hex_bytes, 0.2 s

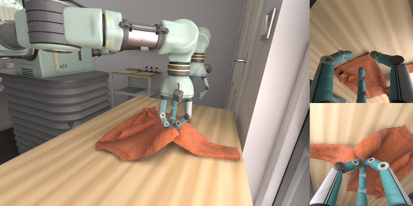R 66 208 425, 0 100 0, -81 0 59, 4, tips 0 -7 146, 9 8 147, -8 8 147. L 178 186 684, -1 100 0, 89 1 -46, 50, tips 0 33 147, 29 -17 146, -29 -16 146. Base. Camera 1050, 1 32 95, 100 -5 0

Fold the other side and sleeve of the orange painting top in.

81E8C67817E77FA791FFF800800800800800800800800800800800800800800800A4E800800800800800800800800800800800800
